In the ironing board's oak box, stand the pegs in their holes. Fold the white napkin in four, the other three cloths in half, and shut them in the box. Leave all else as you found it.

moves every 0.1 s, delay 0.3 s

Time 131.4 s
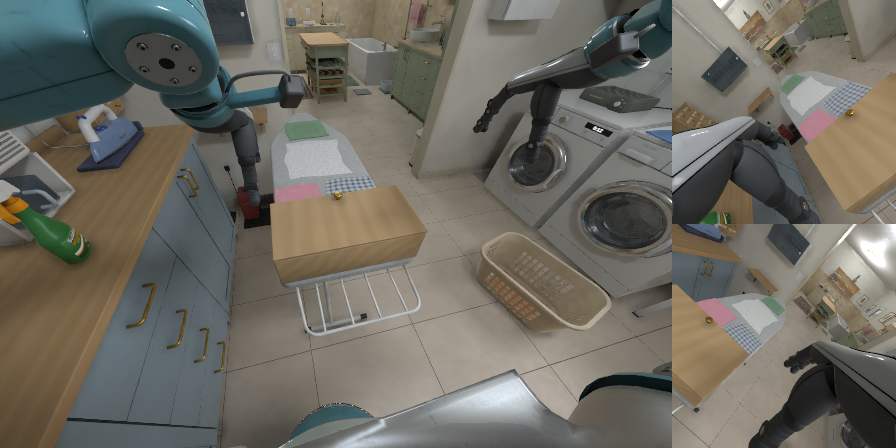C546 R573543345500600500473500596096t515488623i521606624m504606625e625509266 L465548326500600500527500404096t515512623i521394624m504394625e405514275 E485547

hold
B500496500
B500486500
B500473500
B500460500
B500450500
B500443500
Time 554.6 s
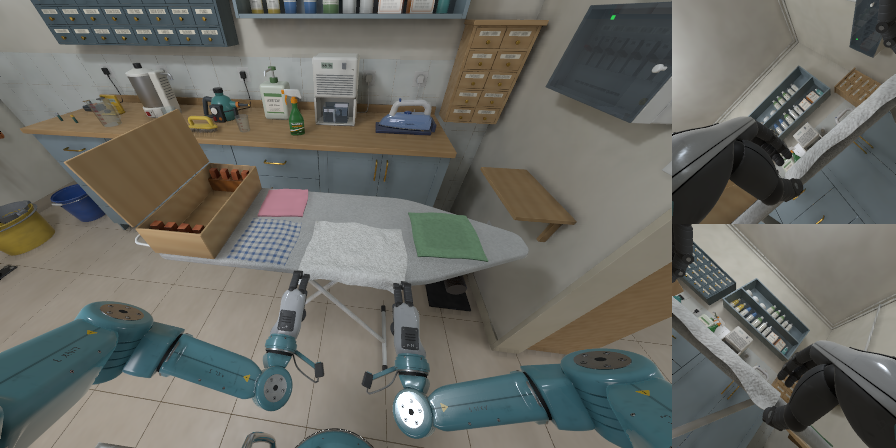C542 R537626320510547588505412547045t515517625i521577625m504577625e594589265 L478625328510547588495588453035t515478624i521428626m504428625e410588281 E506543

R501501501t501499500i500501500 L500501501
R502502503t501498500i500502500m500501500e502502495 L499501503
R504503506t500497500i500503500m500503500 L498502505
R505504507m500502500 L497502506
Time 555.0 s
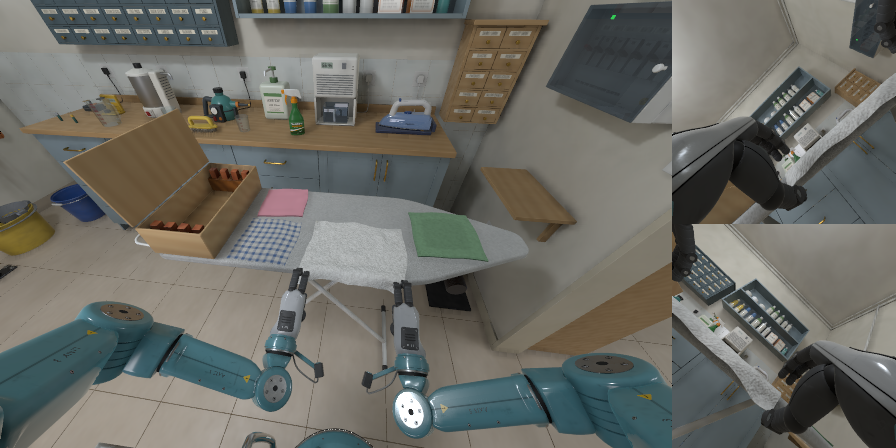C542 R537626320510547588505412547050t515515625i521579625m504580625e594590264 L478625328510547588494588453050t515485624i521421625m504420625e410588281 E506543

R505504509t500497500i500502500m500503500 L497502508
R504503511 L498502510
R503501512 L500501511
R502500513 L501499512
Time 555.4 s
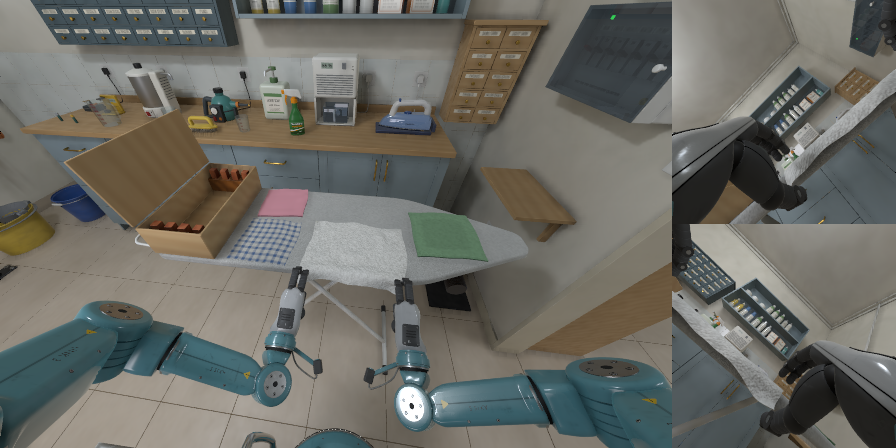C542 R539628323510547588505412547055t515512625i521582625m504582625e595590263 L477627331510547588494588453050t515485624i521421625m504420625e410588282 E506543

R501499513 L502499512
R501499511t500502500i500498500m500498500 L502499511t500498500i500502500m500502500
R501498507t500505500i500497500 L501498508t501494500i500503500
R500496503t500502500 L500497504t500497500i500502500
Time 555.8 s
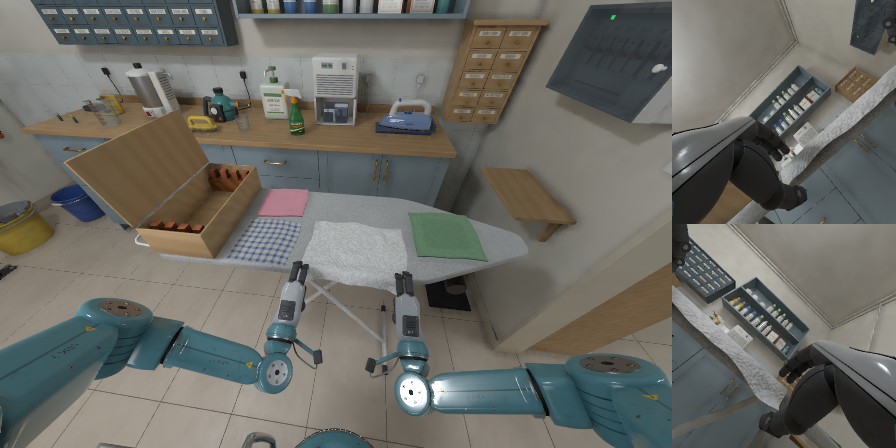C542 R540628329510547588505412547057t515510625i521583625m504583625e595589264 L477627336510547588494588453050t515485624i521421625m504420625e410587283 E506543

R500495500t500502500 L500497501t500497500i500502500m500501500
R500495498t500507499i499495500m500497500 L500496499t500492499i500506499m500503499
R500495497t500504500i500495500m500495500 L499496498t500497500i500504500m500505500
R500496497t500504500i500495500m500495500 L499497498t500497500i500503500m500502500
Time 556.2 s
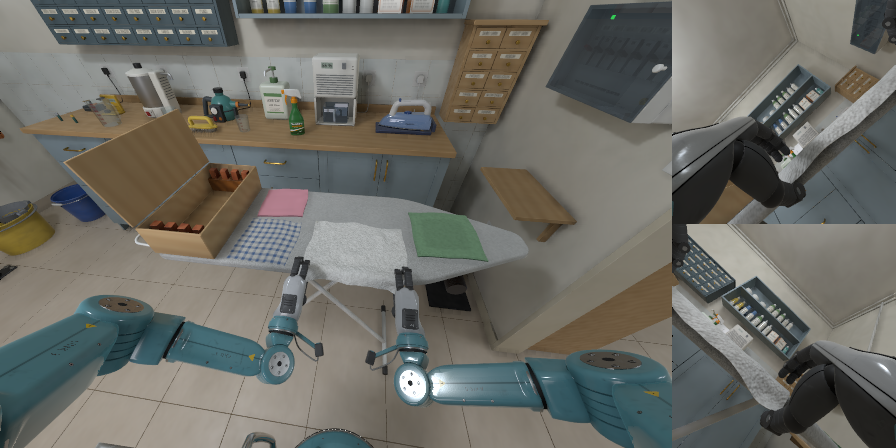C542 R540627330510547588505412547052t515513625i521580625m504582625e595588265 L478626338510547588494588453044t515482624i521423625m504422625e410586283 E506543

R500496497t500503500i500495500m500495500 L500497498t500501500
R499496497t500504500i500495500m500495500 L500497498t500497500i500505500m500505500
R499496497t500504500i500495500m500495500e501497503 L500497498m500505500
R499497496t500504500i500495500m500495500 L500498497t500497500i500505500m500505500
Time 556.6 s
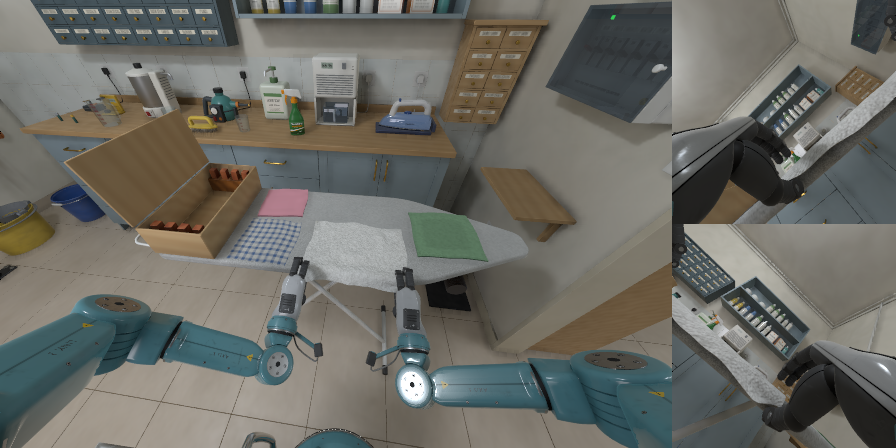C542 R540625329510547588505412547041t515519624i521574625m504576625e596588265 L477624337510547588494588453036t515478624i521427625m504425625e409586283 E506543

R500497496t500504500i500495500m500495500 L500498497t500497500i500504500m500505500
R500498496t500504500i500495500m500495500 L500498498t500497500i500504500m500505500
R500498498t500504500m500495500 L500498499t500497500m500504500
R500499499t500504500m500496500 Lt500499500m500501500
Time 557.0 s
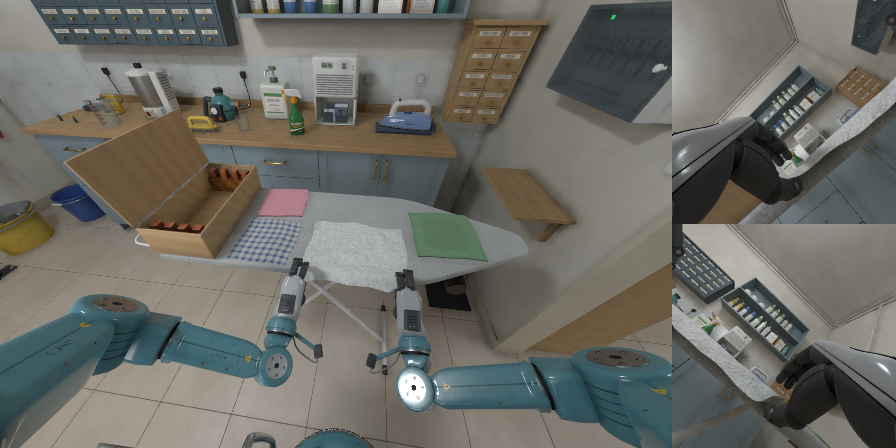C542 R540623328510547588505412547030t515523624i521568625m504570625e597587265 L477623336510547588494588453027t515474624i521433625m504431625e409585283 E506543

R500499499t500501500i500499500m500499500 Lt500493498i500505498m500502499
Rt500507498i500494499m500498499 L500500499t499500500i500501500m500501500
R500500500t500502500i500499500m500499500 Lt500494499i500504499m500502500
Rt500508498i500496499m500497499 Lt501489497i499507498m500504499
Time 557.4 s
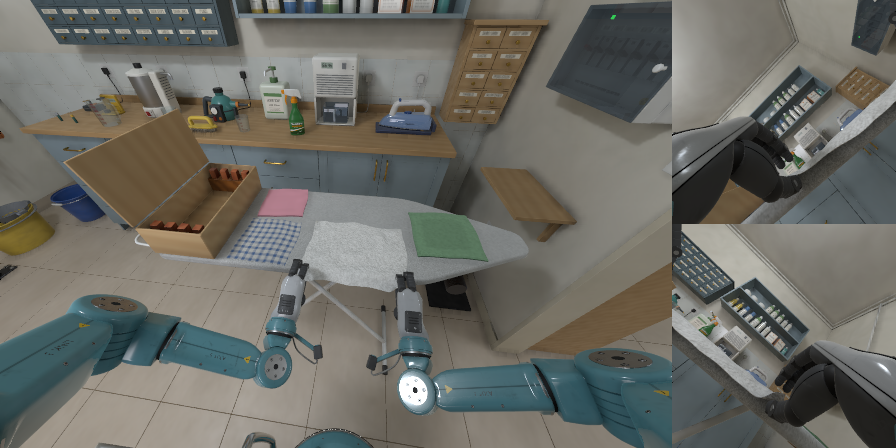C542 R540623327510547588505412547022t516527624i521564625m504565625e597587265 L477623335510547588494588453022t515472624i521436625m504435625e409585283 E506543

Rt499499501i500503501m500500501 Lt500500501i500499500m501500500
Lt500505502i500495502m500498501
hold
Li500497501
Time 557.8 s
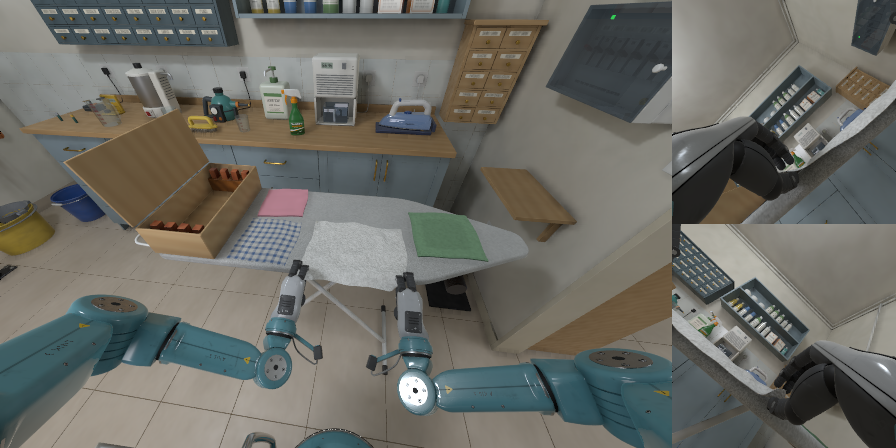C542 R540623327510547588505412547014t516532623i521561625m504563625e597587265 L477623335510547588494588453008t516463622i521442623m504438624e409585283 E506543

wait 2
Rt500501500i500499500m500499500 Lt500499500i500501500m500502500
hold
R500500501t500506500i500495500m500494500 Lt500494500i500506500m500506500
R500500503t501506499i500495499m500498499 L500500501t500494499i500504499m500502499
Rt500502500i500497500m500497500 Lt500497500i500503500m500502500
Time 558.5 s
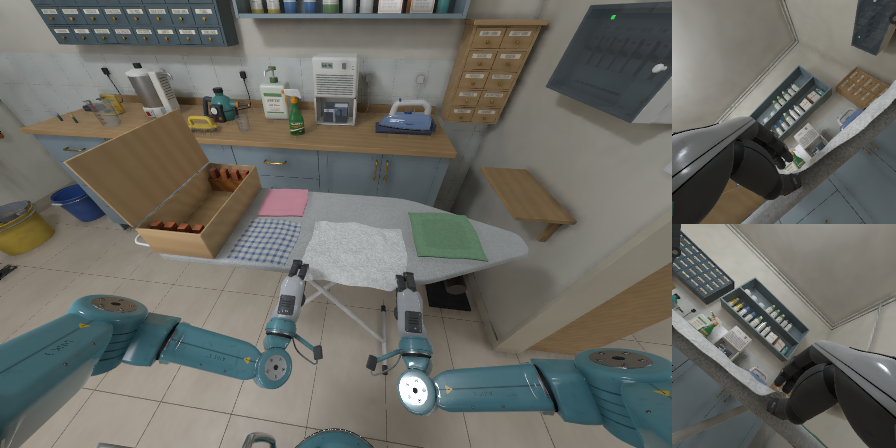C542 R540623327510547588505412547018t515530625i521563626m504564626e597587265 L477623335510547588494588453019t515470625i521436626m504437626e409585283 E506543

Rt500504500i500496500m500495500 L500501500t500497500i500503500m500502500
Rt500506498i500495498m500497499 Lt500494498i500505499m500503499
Rt501514495i499490496m500495497 Lt500498500i500502500m500502500
Rt502519493i499487495m501493497 Lt500497499i500502499m500501499
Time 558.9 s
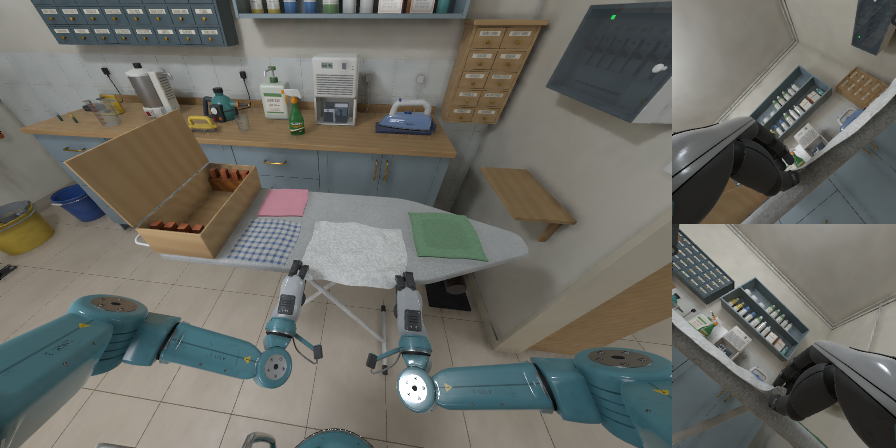C542 R540623328510547588505412547009t515535624i521559626m504559626e597587265 L477623335510547588494588453010t515465625i521441626m504440626e409585283 E506543

Rt502515494 Lt501492497i500505498m500503499
Rt502514495m500496499 Lt500501500i500501500m501500500
Lt500495499i500503499m500502500
Lt501489496i499508497m500503499
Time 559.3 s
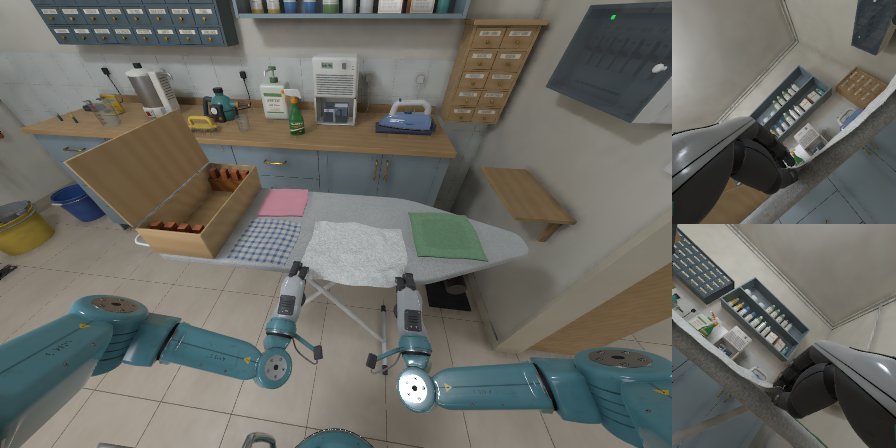C542 R540623328510547588505412547000t515542622i521553624m504554624e597587265 L477623335510547588494588453003t516461624i521444625m504442625e409586283 E506543

Rt502513495 Lt502484494i499510496m500505498
Rt502514495m500496499 Lt501485494i499511496m500504498
Rt502514494
Ri499489496 Lt501485494
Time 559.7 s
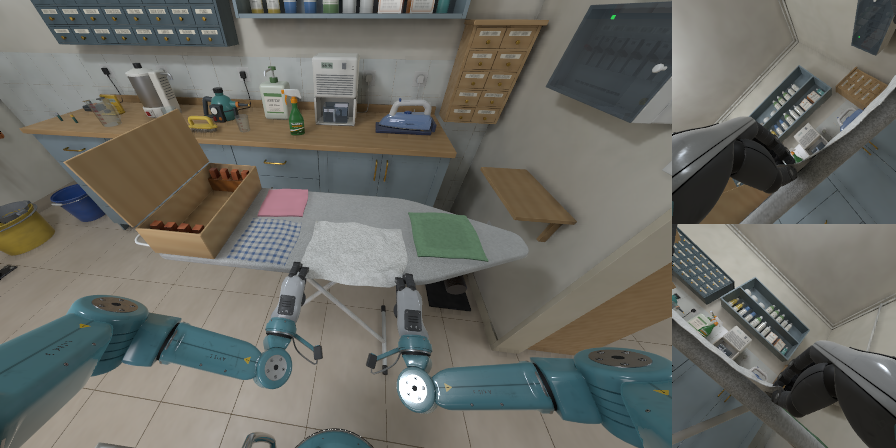C542 R540623328510547588505412547000t515542623i521553624m504553624e597587265 L477623335510547588494588453000t516459623i521445625m504446624e409586283 E506543

Rt502515494 Lm500501500
Li499512496
Lm500502500
Ri500489495m501496498 Li499512495
Lt502484494i500513495
R500499501 L500499501499500500500e501497503
R500497501499500500500 L500497501498500500500t502483493
R501493502496500500500 L500492502496500500500m500502499
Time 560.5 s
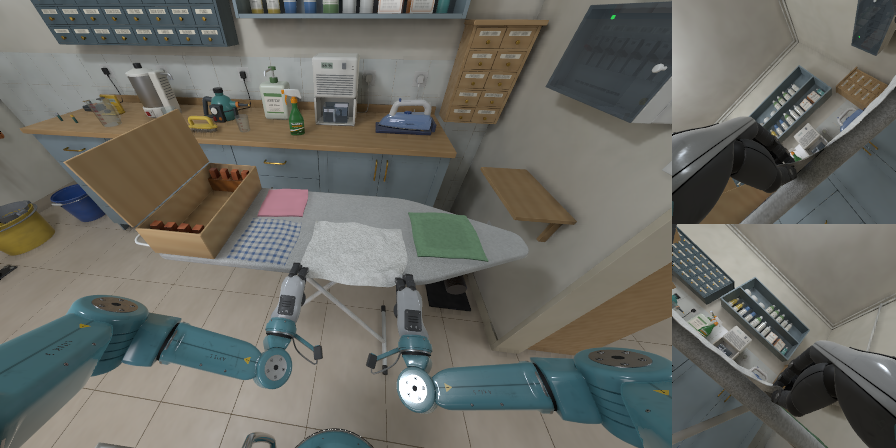C542 R540623328510547588505412547000t515542623i522553625m504552624e597587265 L477623335510547588494588453000t515459623i520445625m504449623e409586283 E506543

R501489503494500500500 L500488503494500501500
R501485504492500501500 L500485504493500501500
R501483505491500501500 L500483505491500501500
R501482505491500501500 L500482506490500501500
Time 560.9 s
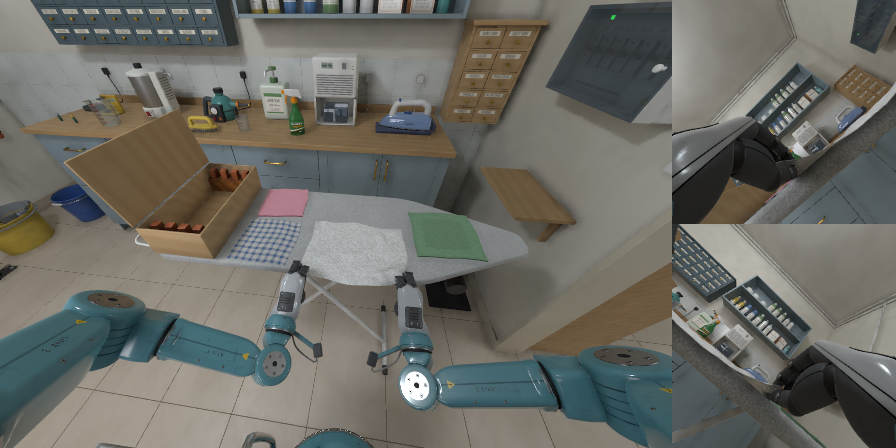C542 R540620328510551585505414551000t516542623i522553625m504552624e599585266 L477620336509552585494586449000t516458623i522446625m504450623e407583284 E506543

R501481506490500502500e509484507 L500481507490500501500e492482508
R501480508489500502500e509481509 L500480508489500501500e493481509
R502479509488500501500 L501478509488500501500e493480509
R502478509487500501500 L501478510488500501500e494480509
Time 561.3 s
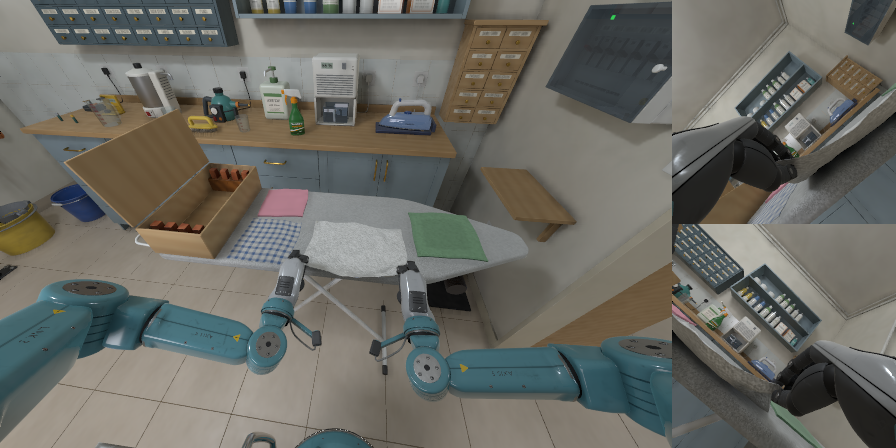C542 R540614330509561579506421561000t516542623i522553625m504552624e602581267 L477614338509562578493579439000t516458623i522446625m504450623e404579286 E506543

R501477510487500502500 L501477510487500502500e495479509
R501477511487500502500 L500477510487500502500e496478509
R501477511487500501500 L501477510487500501500e497477509
R502477510488500501500 L501478511487500501500e499477509
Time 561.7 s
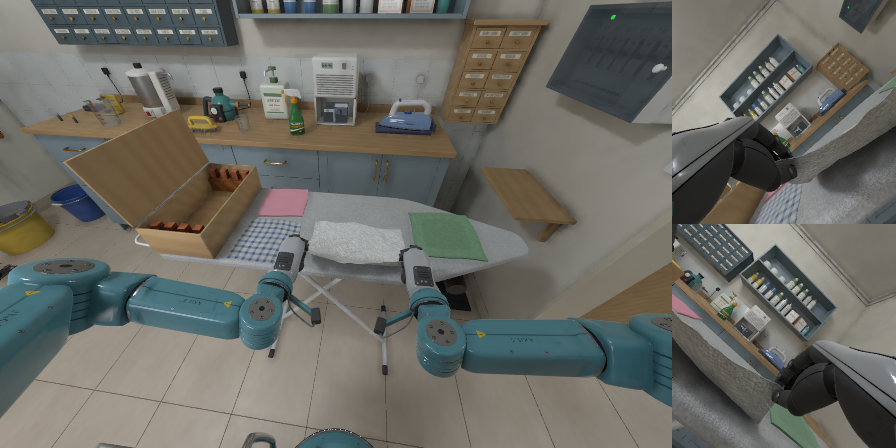C542 R541604334507576564508435576000t516543623i522553625m504552624e607571271 L477604342507576564492565424000t516458623i522446625m504450623e400568291 E506543

R502477510488500502500 L501477511488500502500
R502477511488500502500 L501477511488500502500
R501477512488500501500 L501477511488500501500
R501477511488500501500 L501476511488500501500
